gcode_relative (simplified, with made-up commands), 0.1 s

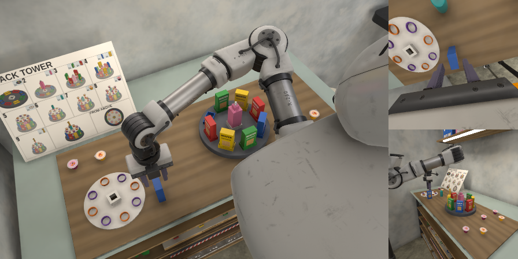R 523 260 114, 0 0 -100, -8 -100 0, 44. Base. Camera 82 297 862, 58 -22 -78, -42 -91 -6

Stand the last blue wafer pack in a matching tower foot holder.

G91 G1 X-0.7 Y0.1 Z-5.4
